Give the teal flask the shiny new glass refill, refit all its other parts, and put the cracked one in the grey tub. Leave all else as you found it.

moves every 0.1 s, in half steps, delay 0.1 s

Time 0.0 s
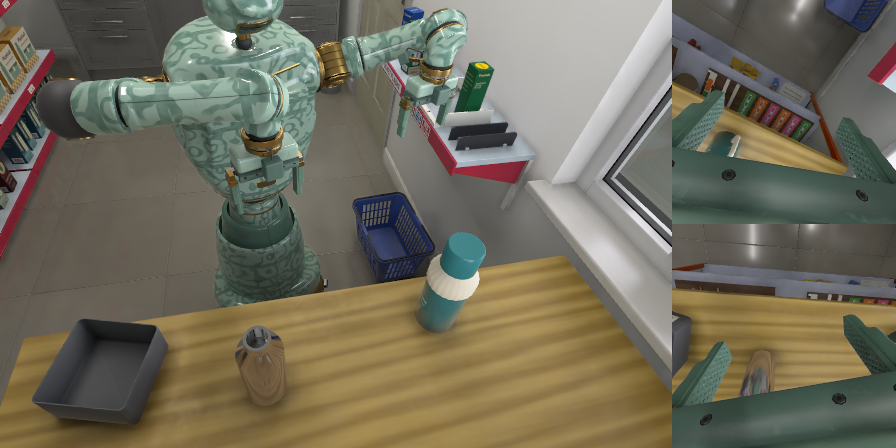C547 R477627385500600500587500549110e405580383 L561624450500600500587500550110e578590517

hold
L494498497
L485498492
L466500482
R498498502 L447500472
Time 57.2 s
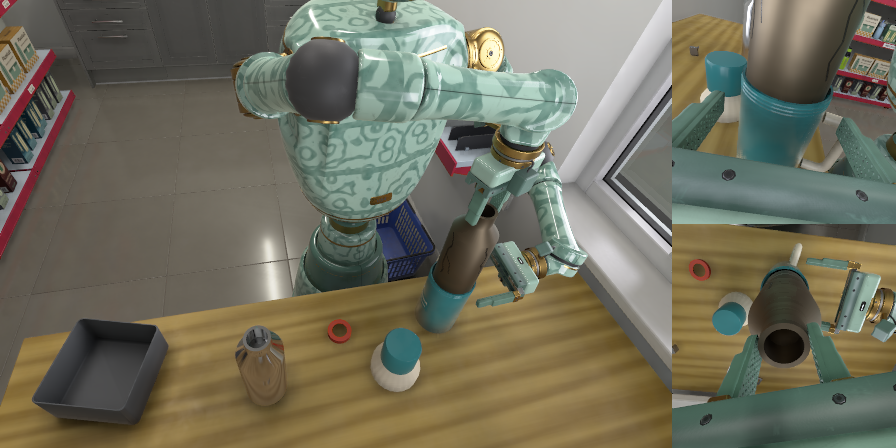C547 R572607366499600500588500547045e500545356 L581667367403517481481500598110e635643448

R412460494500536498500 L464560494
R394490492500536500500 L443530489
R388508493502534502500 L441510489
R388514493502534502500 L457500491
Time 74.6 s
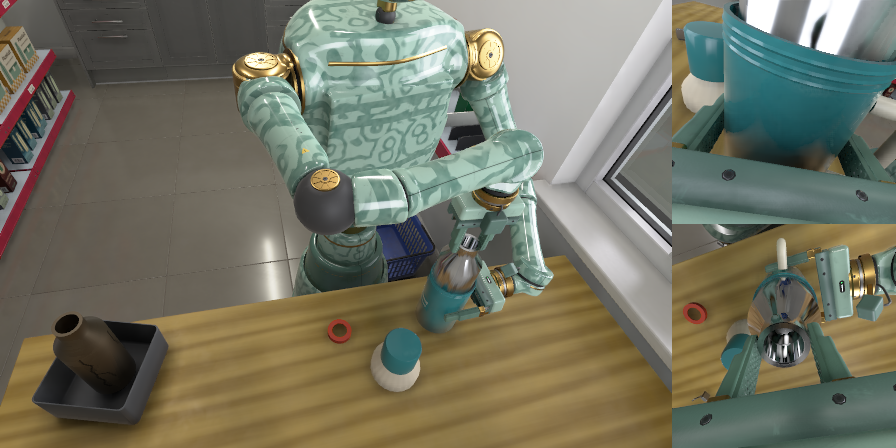C547 R573639366500600500599500514045e504592346 L568678364403517481481500598093e626648445

R498536500
R500524502
R500518502
R500508502
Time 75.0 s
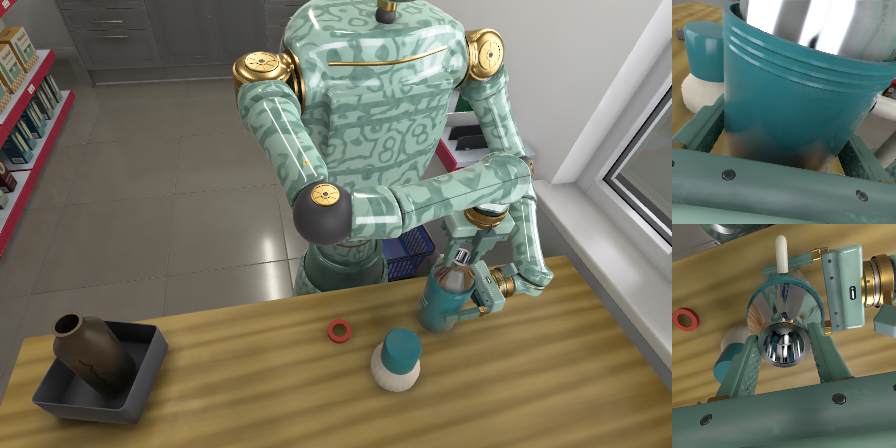C547 R573647366500600500599500514045e504595346 L568678364403517482481500598093e626648445

hold
hold
R498506502502500500531
hold
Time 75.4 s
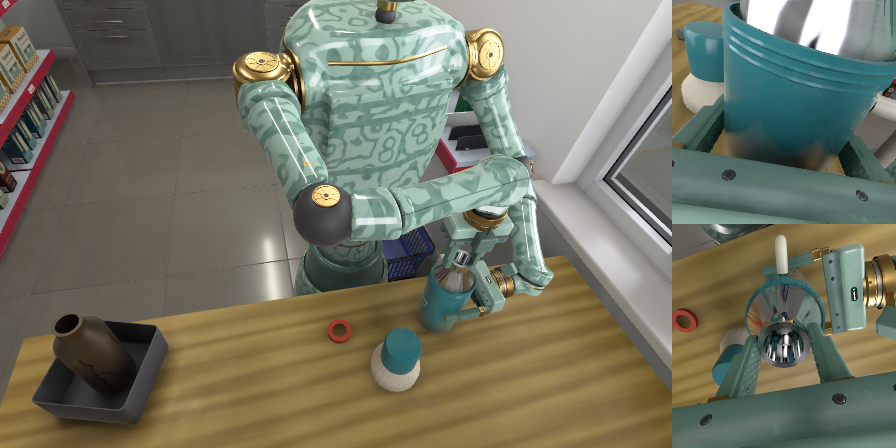C547 R573647366500600500599500514045e504595346 L568678364403517481481500598093e626648445

hold
R500498500
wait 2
R500488500e500498500
R500474500e502490500
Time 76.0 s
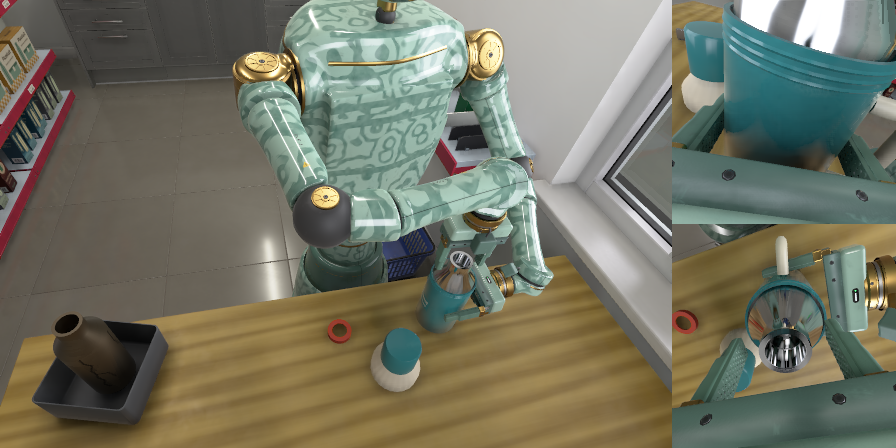C547 R573648366500600500599500514076e503596346 L568678364403517481481500598093e626648445

R494454499500498500500e498474496
R482440498500496500500e489464491
R449456490500496500500e454474480
R414482480500496500500e419490472
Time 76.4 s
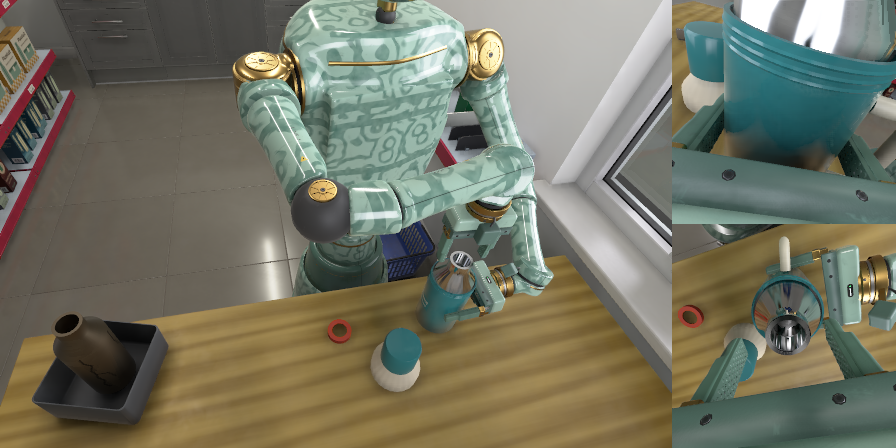C547 R570638366500600500599500516076e499590344 L568678364403517481481500598093e626648445

R392502475500496500500e395504471
R388510475502494502500e390510479
R388514475502494502500
R388516475
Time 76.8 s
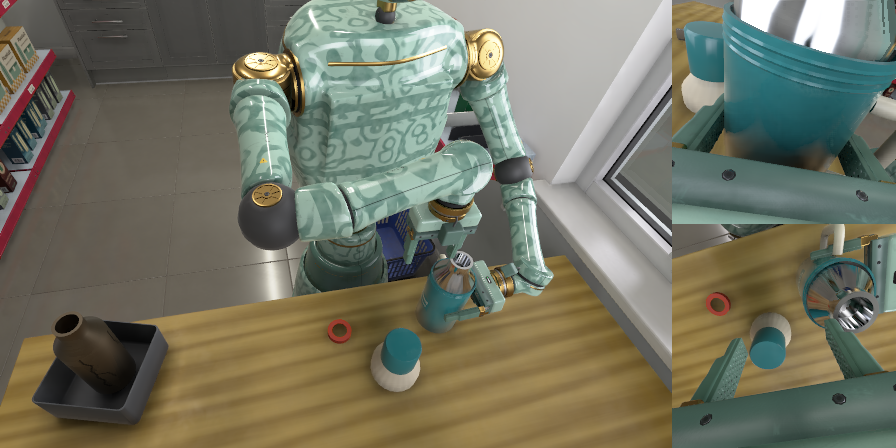C547 R549638361501600500598499519076e477592340 L568678364403517481481500598093e626648445

R388518475500496502500
R390522475
R400540478502496500500
R414562482502496500500e406532529
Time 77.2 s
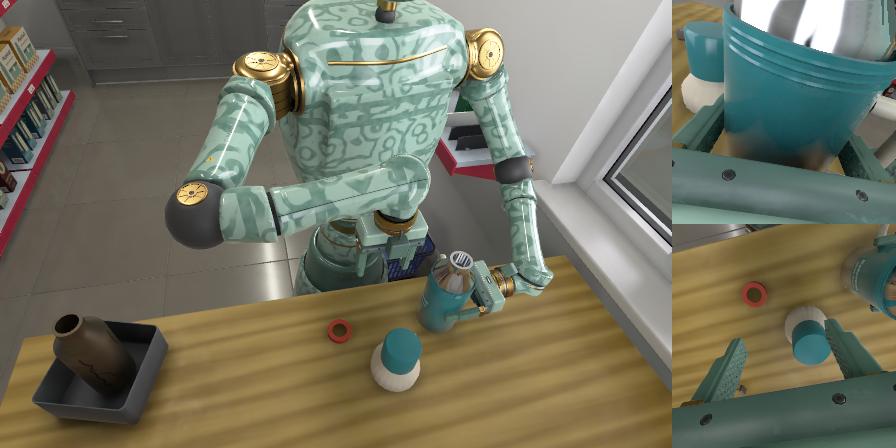C547 R529642356500600499598500522076e459592341 L568678364403517481481500598093e626648445

R443586489500494500500
R472602495500496502500
R490610501500496502500
R496610502500496500500
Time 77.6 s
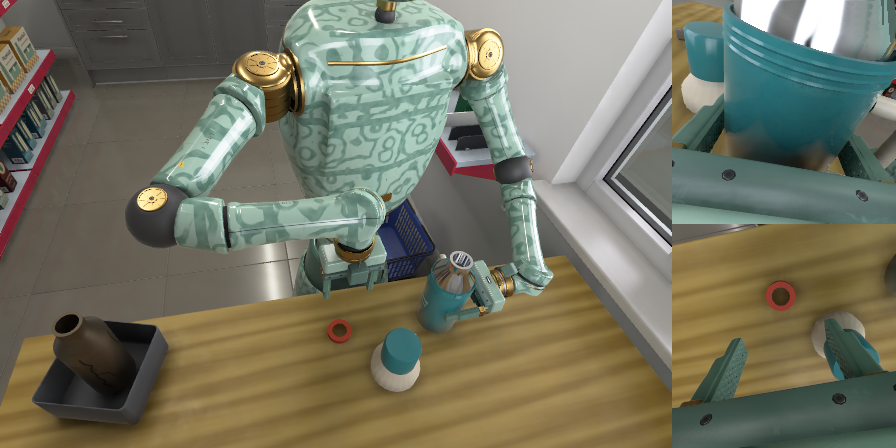C547 R516661353500600500597500525076e445602347 L568678364403517481481500598093e626648445

R498598502
R500580502
R502554502
R500534500
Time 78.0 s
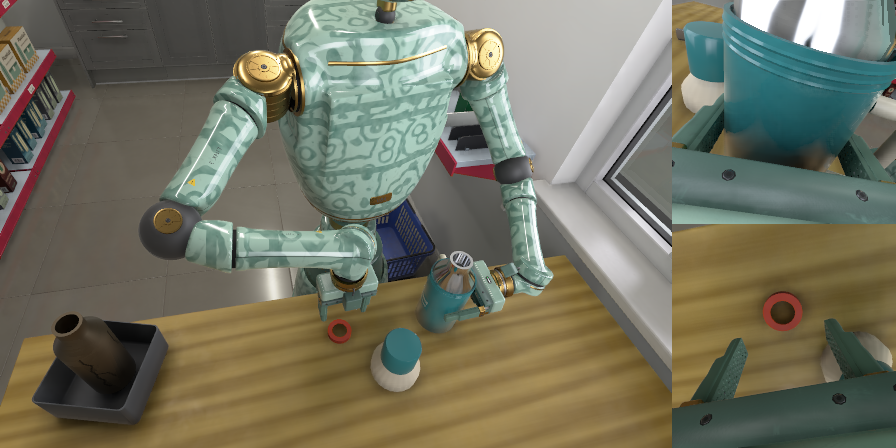C547 R516681353500600501596500527076e446611349 L568678364403517481481500598093e626648445

R500516500
hold
hold
hold
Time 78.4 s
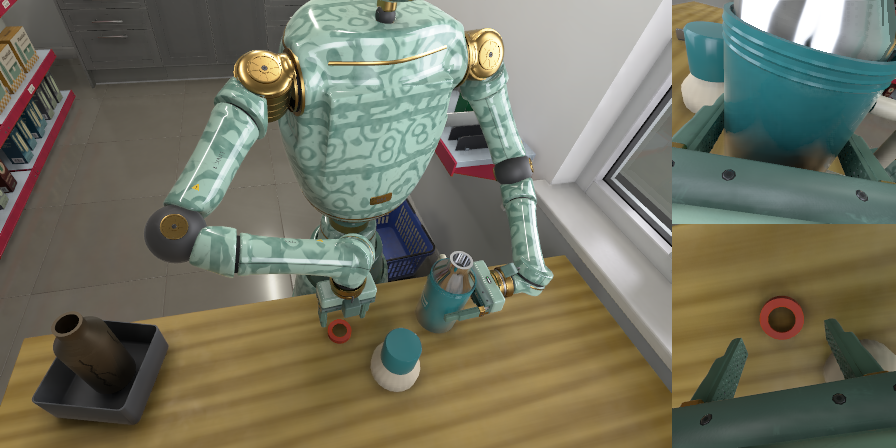C547 R516684353500600500596500527076e446612349 L568678364403517481481500598093e626648445

R500506500
R498516500
R498532500
R498544500
R498550500
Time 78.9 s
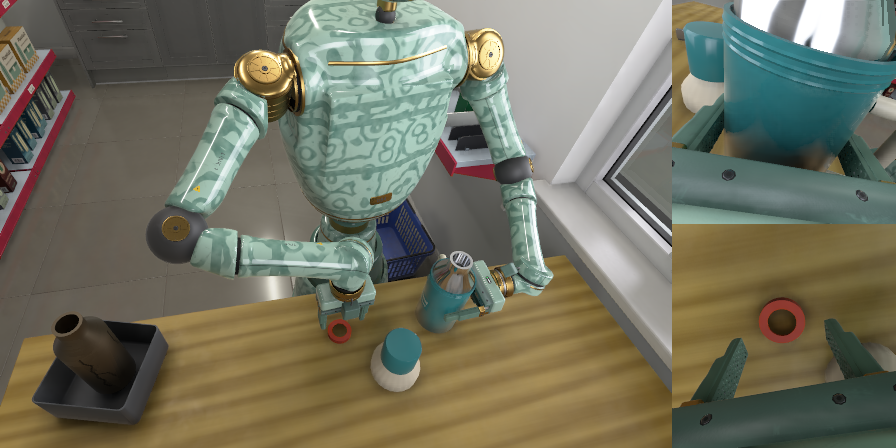C547 R516689353500600500596500527076e447615350 L568678364403517481481500598093e626648445

R496548498
R496538498
R498524500
R500510502
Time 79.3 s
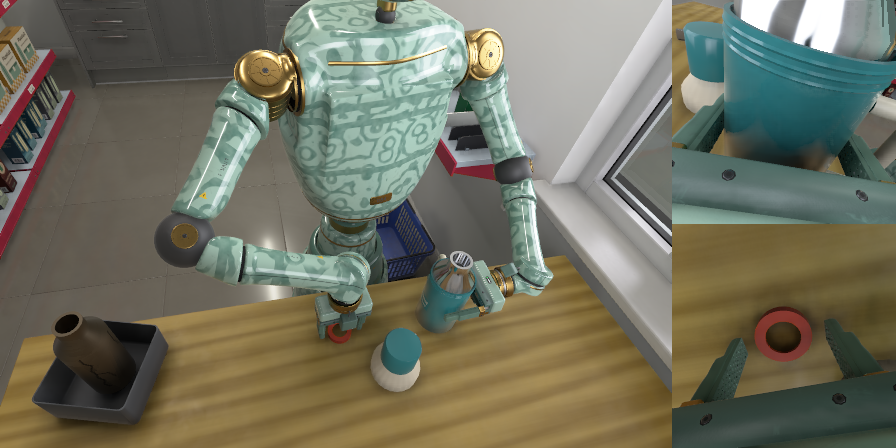C547 R515698352500600500596500527076e448618352 L568678364403517481481500598093e626648445

hold
hold
R500500500500500500460
R500500500500500500460
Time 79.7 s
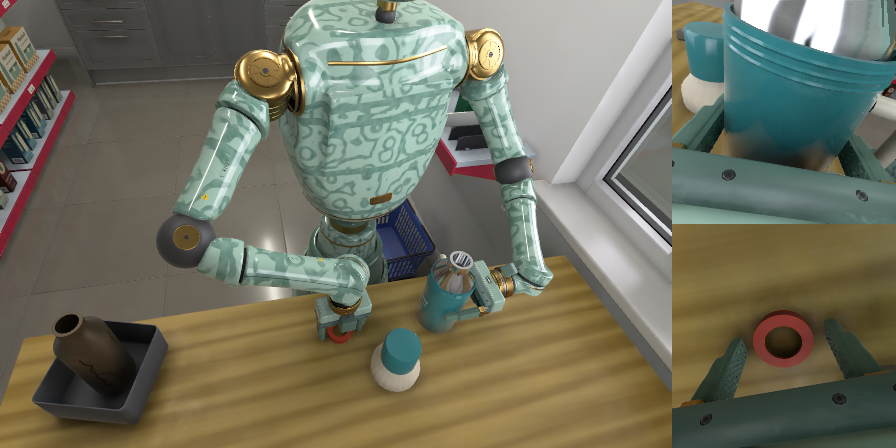C547 R516699353500600500596500527067e448619352 L568678364403517481481500598093e626648445

R500500500500500500460
R500498500500500500490
R500498500500500500490
R500498500500500500490
Re498506504
hold
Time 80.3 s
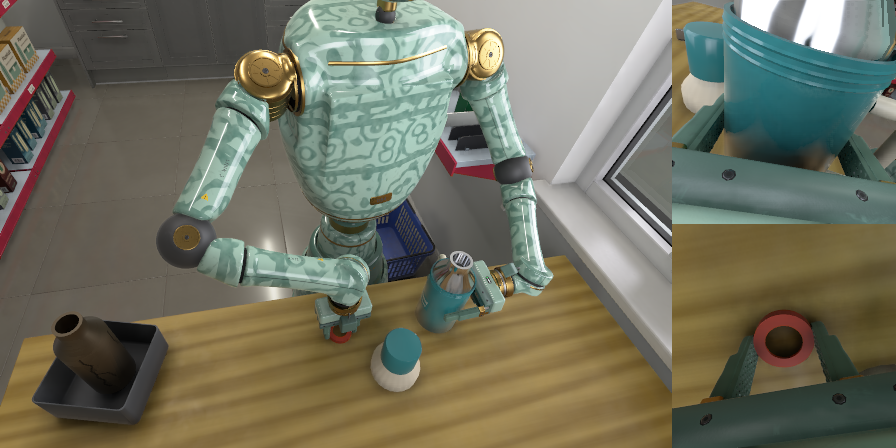C547 R516698352500600500596500527053e448619352 L568678364403517481481500598093e626648445

hold
hold
hold
R500490500
R500478500
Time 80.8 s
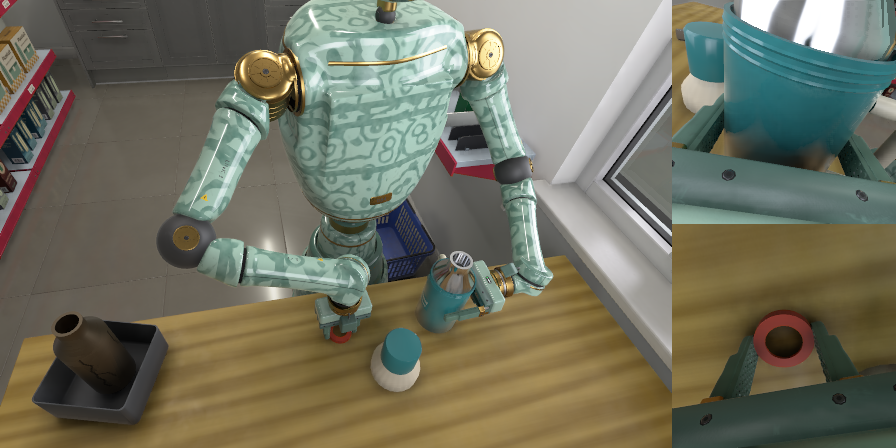C547 R516698352500600500596500527053e447619352 L568678364403517481481500598093e626648445

R500458500
R500438502
R500416500
R500402500500498500500
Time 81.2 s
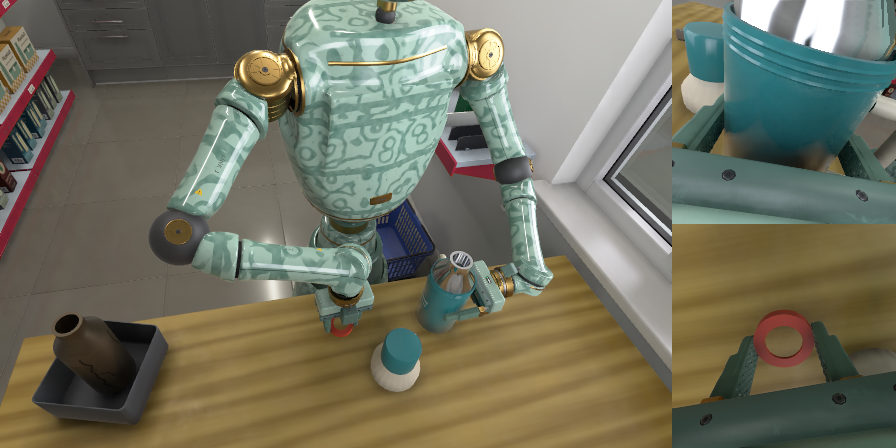C547 R516686352500600500596500527053e445613350 L568678364403517481481500598093e626648445

R500396500
R498394500500498502500
R500392500
R502390500502498502500
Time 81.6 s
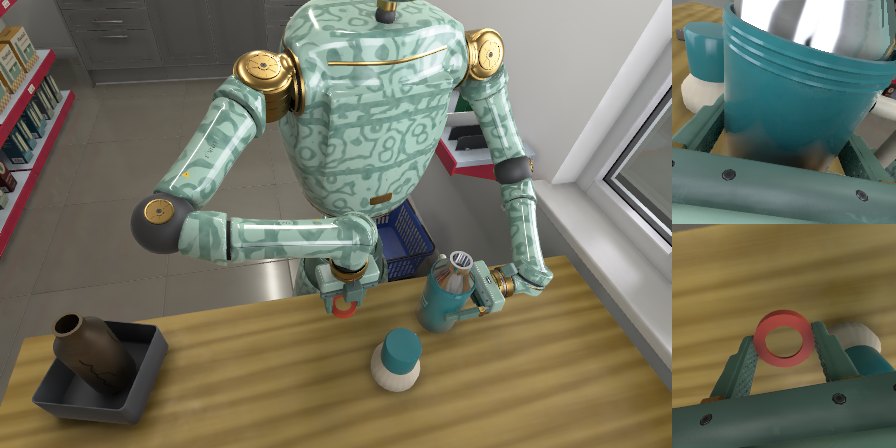C547 R516664352500600499596500528053e444601347 L568678364403517481481500598093e626648445

R506392501502498500500
R514394502e516454488
R535406508500498500500
R561422513
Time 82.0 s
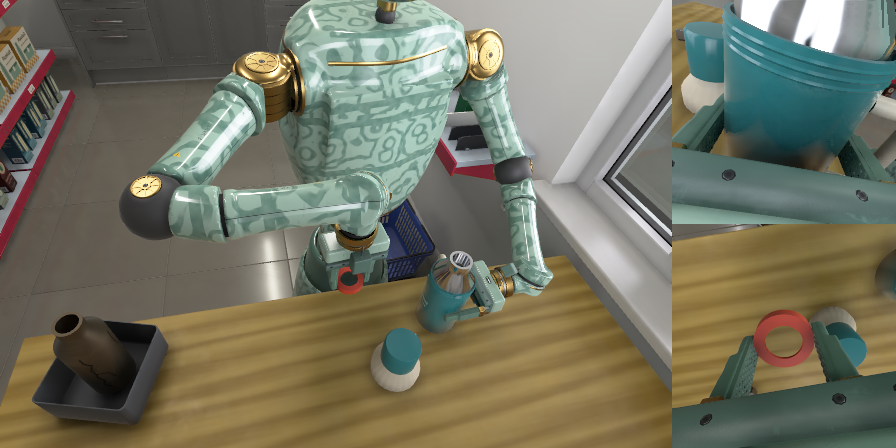C547 R519642353501600500596499529053e447591344 L568678364403517481481500598093e626649445

R584448518500498502500
R598472522
R604490524500498500500
R606498525
